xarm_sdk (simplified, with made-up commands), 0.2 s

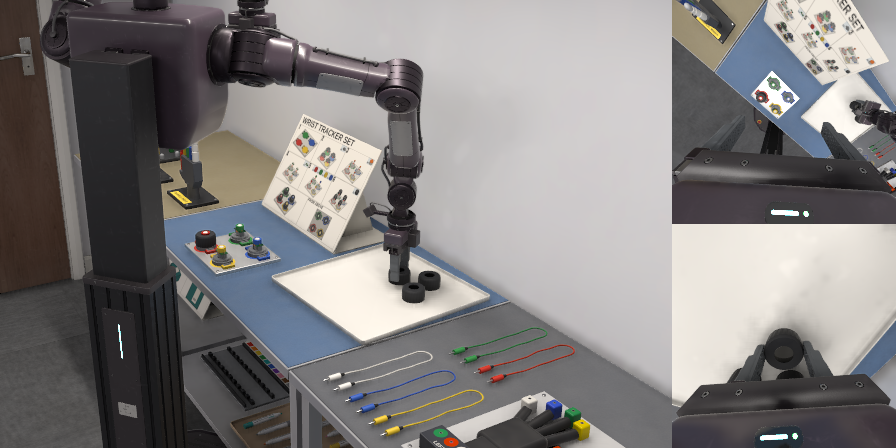R 347 -471 30, 0 0 -100, 100 -9 0, 53. L 440 -50 501, 0 0 -100, 0 -100 0, 110. Base. Camera -1547 -992 971, 87 32 -38, 34 -94 0
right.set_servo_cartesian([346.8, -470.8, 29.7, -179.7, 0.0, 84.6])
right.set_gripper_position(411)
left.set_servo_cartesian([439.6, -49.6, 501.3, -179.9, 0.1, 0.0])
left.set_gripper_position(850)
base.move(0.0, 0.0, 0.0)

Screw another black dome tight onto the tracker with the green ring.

right.set_servo_cartesian([348.1, -469.5, 53.4, -179.8, 0.0, 84.6])
right.set_gripper_position(336)
left.set_servo_cartesian([439.6, -49.7, 501.4, -180.0, 0.1, 0.0])
base.move(0.1, 0.1, 0.0)
